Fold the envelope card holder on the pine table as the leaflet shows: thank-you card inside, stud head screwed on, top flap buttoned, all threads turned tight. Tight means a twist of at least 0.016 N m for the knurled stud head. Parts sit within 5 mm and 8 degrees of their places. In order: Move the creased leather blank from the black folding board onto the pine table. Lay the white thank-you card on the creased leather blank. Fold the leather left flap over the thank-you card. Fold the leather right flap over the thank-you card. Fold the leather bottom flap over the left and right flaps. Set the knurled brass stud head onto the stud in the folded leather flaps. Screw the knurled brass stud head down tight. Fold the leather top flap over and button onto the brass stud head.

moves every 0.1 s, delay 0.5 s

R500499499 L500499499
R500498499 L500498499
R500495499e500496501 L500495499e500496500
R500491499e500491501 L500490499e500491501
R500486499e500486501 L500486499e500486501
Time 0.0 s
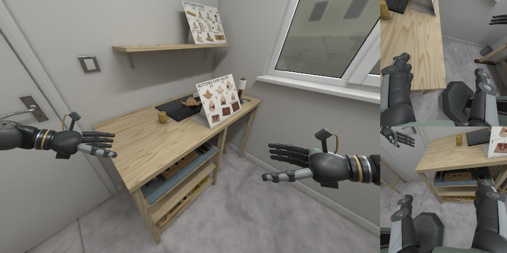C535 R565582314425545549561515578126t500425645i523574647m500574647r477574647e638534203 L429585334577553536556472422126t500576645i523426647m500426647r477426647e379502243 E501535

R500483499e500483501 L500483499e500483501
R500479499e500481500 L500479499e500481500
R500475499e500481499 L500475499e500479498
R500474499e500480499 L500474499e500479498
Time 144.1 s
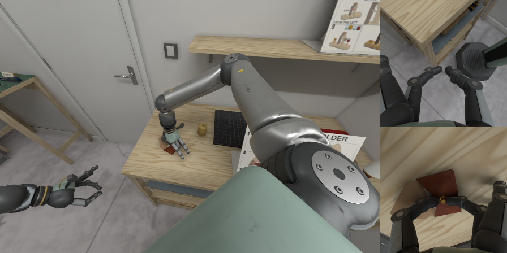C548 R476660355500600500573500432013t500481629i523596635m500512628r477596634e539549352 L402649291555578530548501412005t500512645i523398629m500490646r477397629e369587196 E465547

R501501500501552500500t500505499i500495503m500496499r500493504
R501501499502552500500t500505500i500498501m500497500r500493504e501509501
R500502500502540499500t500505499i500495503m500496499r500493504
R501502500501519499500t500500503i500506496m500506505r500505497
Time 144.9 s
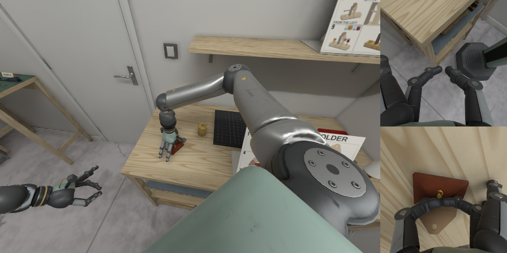C548 R476660354499600499444499417000t500489626i523588640m500503626r477588640e543557352 L402649291555578530548501412005t500512645i523398629m500490646r477397629e368587196 E465547

Rt500498503m500504503r500498502
Ri500499501r500499501
Rt500498502m500503502
R501501499r500500499
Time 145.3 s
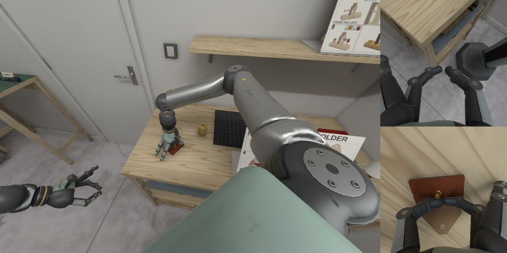C548 R476660355500600499431499427000t500490627i523600631m500507629r477601631e543558352 L402649291555578530548501412005t500512645i523398629m500490646r477397629e369587196 E465547

R501500499t500495502m500506501
R501498500t500490502m500510501
R501495500t500485503m500514501r500504497
R501492500t500486502m500509500r500504496
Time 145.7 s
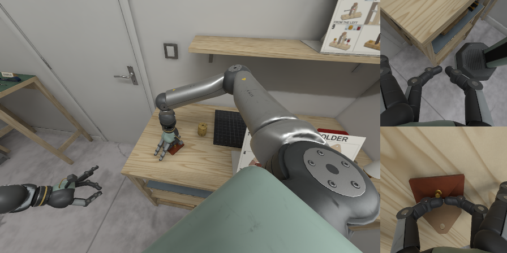C548 R476659355500600499432499427001t500490629i523603629m500509630r477602629e543557352 L402649291555578530548501412005t500512645i523398629m500490646r477397629e369587196 E465547

R501492499500498501500t500495499m500502499
R501495499500495500500t500501498m500498499r500501499
R502497499500489500500
R503498499500480500500
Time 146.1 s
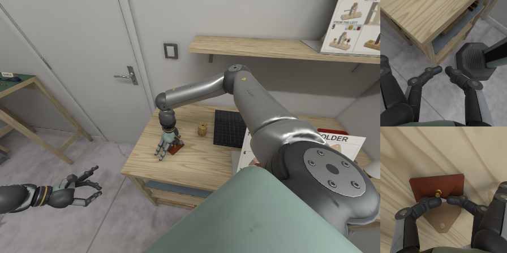C548 R476659355500600499432499427012t500485630i523603629m500515631r477599633e543557352 L402649291555578530548500412005t500512645i523398629m500490646r477397629e369587195 E465547

R505498499501471500500
R505498499501465500500t500501500
R505498498500462500500e499490500
R506499498500461500500
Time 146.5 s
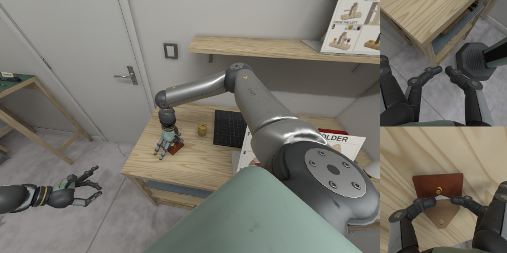C548 R476657355500600499436499423024t500478629i523603629m500520631r477603629e544556352 L402649291555578530548501412005t500512645i523398629m500490646r477397629e369587195 E465547

R505500499500463500500
R505502499500466500500
R504501499500472501500
R503501499500481501500
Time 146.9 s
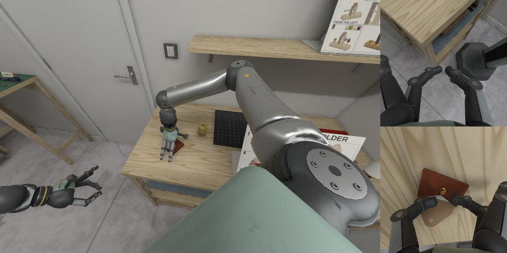C548 R478656354500600500477500403022t500479629i523603629m500519631r477603629e544554352 L402649290555578530548500412005t500512645i523398629m500490646r477397629e369587195 E465547

R503501499500490500500
R502500499500496500500
hold
hold
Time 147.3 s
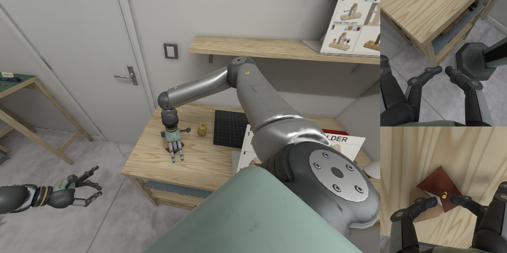C548 R480657354500600500534500406022t500480629i523603629m500519631r477603629e545551352 L402650290555578530548500412005t500512645i523398629m500490646r477397629e369587195 E465547

R501502499
R501504499
R501506499
R501506499
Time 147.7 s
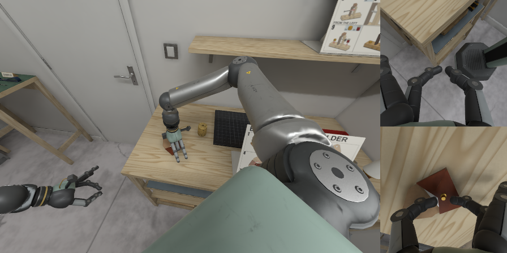C548 R480657354499600500543500410022t500480629i523603629m500519631r477603629e546551352 L402650291555578530548500412005t500512645i523398629m500490646r477397629e369587195 E465547

R501506499
R501506499
hold
Rt500502500i500499501m500497500r500498502
Rt500503499i500496504m500494499r500494505
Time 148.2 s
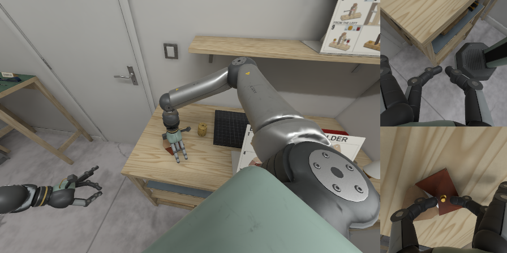C548 R480659354500600500543500410022t500480629i523603629m500519631r477603629e545552352 L402650291555578530548500412005t500512645i523398629m500490646r477397629e369587195 E465547

R501505499500502500500t500504498i500492506m500493498
R501504498500514500500i500493506r500494505e495503499
R501503497500529500500t500503500i500494505m500496500r500494505
R501502498500544500500t500503501i500493505r500494505
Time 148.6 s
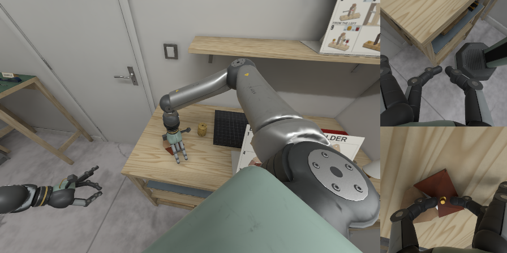C548 R480660354499600500543500410021t500480628i523603629m500519629r477603629e545552353 L402650291555578531548501412005t500512645i523398629m500490646r477397629e369588196 E465547

R502502499499553500500m500498501r500493505
R503503499499557499500t500503501m500497501e501511500
R503503499500557499500t500503501i500494504m500497500
R502503499500549500500i500494504m500496500r500496502
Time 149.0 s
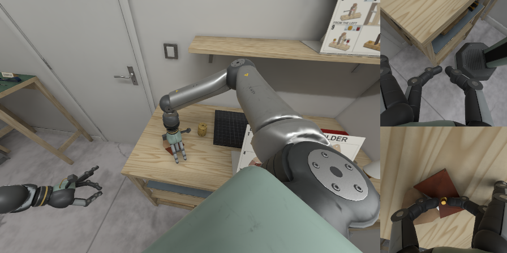C548 R480661354500600500535500406012t500483626i523596635m500513626r477597634e545552352 L402650291555578530548500412005t500512645i523398629m500490646r477397629e369587196 E465547

R502503499500539500500i500496503m500497499r500497502
R502504499500522499500t500501500i500500499m500499499r500500501
R502504499501508499500t500499499m500500499
Rt500498500i500502498m500501500r500501499
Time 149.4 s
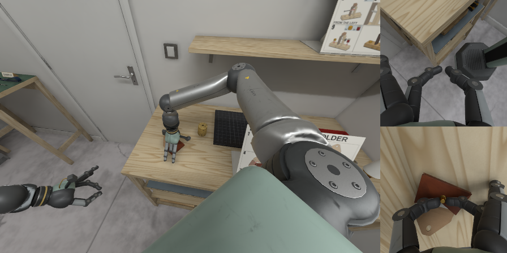C548 R480660354499600500463499407008t500485626i523591639m500511627r477591638e546556353 L402649291555578530548501412005t500512645i523398629m500490646r477397629e369587196 E465547

Ri500502499r500501499
Rt500497500m500502500r500501499
Rt500496501m500504500r500503498
Rt500495501i500502499m500505500
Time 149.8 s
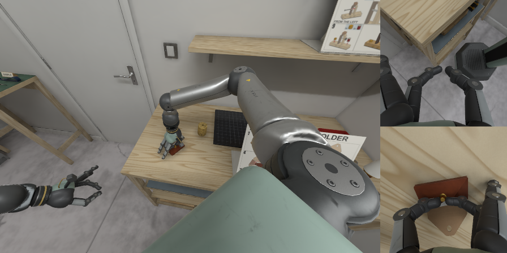C548 R479660354499600499420499441007t500486626i523590640m500511628r477590639e547559352 L402649291555578530548501412005t500512645i523398629m500490646r477397629e368587196 E465547

Rt500495501i500502498r500504497
Ri500502498m500503501r500502498
Rt500496502i500502498r500502498
Rt500496502i500499500r500501499
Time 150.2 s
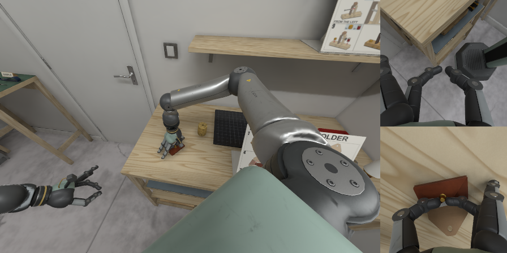C548 R479660354498600499419498442008t500485626i523590639m500511628r477590639e548559352 L402649291555578530548501412005t500512645i523398629m500490646r477397629e368587196 E465547

R502502499t500496503r500501499
R502498499500500499500t500497503i500498502m500502502
R502494499i500501500r500500499
R502491500i500499501m500500501r500502498
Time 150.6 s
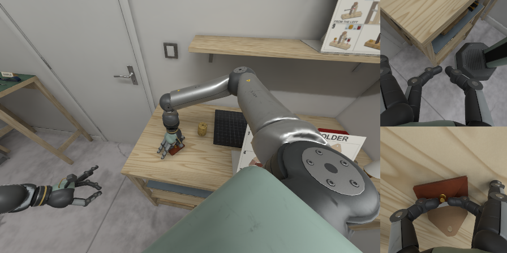C548 R480660354499600500419499442015t500482625i523593637m500514627r477592638e547559352 L402649291555578530548501412005t500512645i523398629m500490646r477397629e369587196 E465547

R501489500t500502500i500501500r500505497
R501493499t500502500i500505496m500501501r500511491
R501497499t500501501i500508493m500502501r500510492
Ri500508493m500502501r500507494
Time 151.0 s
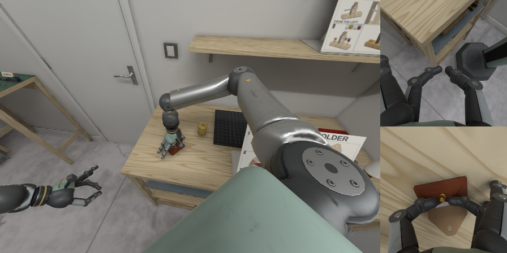C548 R480659354499600500419499442019t500480627i523592638m500516628r477590639e547559352 L402649291555578530548500412005t500512645i523398629m500490646r477397629e369587196 E465547

Ri500506495m500502501r500505496
Ri500504497
Ri500503498r500511491
hold
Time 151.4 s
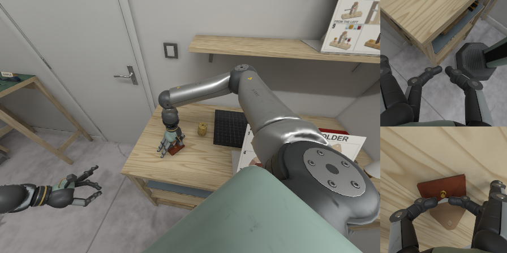C548 R480656354500600500418500442018t500480628i523594636m500516629r477592638e548557352 L402649291555578530548501412005t500512645i523398629m500490646r477397629e369587195 E465547

R501496499r500508493e497494500 L501495499e500496502
R501489499r500503497e497487500 L501489499e500489502
R501482499e498483500 L501482499e500483503
R501477499r500501499e499481500 L501477499e500480503
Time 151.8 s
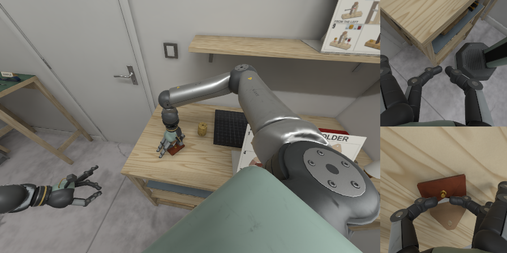C548 R480656354500600500418500442021t500480629i523602630m500518630r477596635e548557352 L402649291555578530548500412005t500512645i523398629m500490646r477397629e369587195 E465547

R501474500r500503497e499478500 L501473500e500479503
R501477500e498479500 L501476500e500480503
R501480499r500503497e498481500 L501480499e500481503
R501481499e498481500 L501481499e500481502
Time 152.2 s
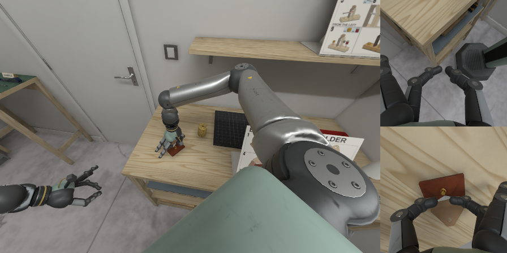C548 R480656353500600500419500442021t500480629i523603629m500518630r477602630e548557352 L402649290555578530548500412005t500512645i523398629m500490646r477397629e369588195 E465547

R501480500e498481500 L501481499e500481502
R501480500e498482500 L501481499e500482503
R501480499e498482500 L501480499e500482503
R501481499e498482500 L501480500e500482503
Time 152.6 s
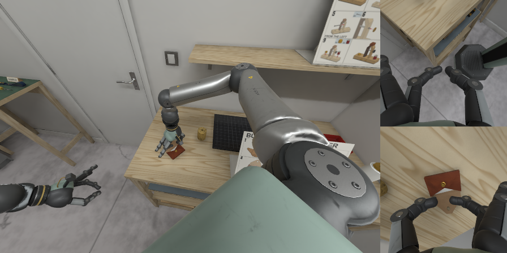C548 R480655353500600500419500442021t500480629i523603629m500518630r477601631e548556352 L402647291555578530548501412005t500512645i523398629m500490646r477397629e368587195 E465547

R501482500e498482500 L501481499e500482503
R501483500e498483500 L501483499e501483503
R501486499e497484500 L501486499e501483503
R501493499
